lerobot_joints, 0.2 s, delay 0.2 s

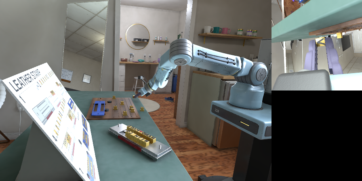R joints -3 75 -61 112 131 64 57, 559 -372 34, 65 -44 -62, 57 82 0, 15. Torso joints 526. Base. Camera 843 709 312, -24 -95 -21, -97 24 4
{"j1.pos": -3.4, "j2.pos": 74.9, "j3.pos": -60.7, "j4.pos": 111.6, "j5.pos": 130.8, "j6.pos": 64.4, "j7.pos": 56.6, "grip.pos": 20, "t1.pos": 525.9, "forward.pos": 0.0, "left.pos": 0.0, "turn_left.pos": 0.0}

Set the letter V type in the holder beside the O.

{"j1.pos": -5.5, "j2.pos": 60.9, "j3.pos": -62.4, "j4.pos": 111.8, "j5.pos": 110.4, "j6.pos": 56.5, "j7.pos": 66.1, "grip.pos": 0, "t1.pos": 525.8, "forward.pos": 0.0, "left.pos": 0.0, "turn_left.pos": 0.0}
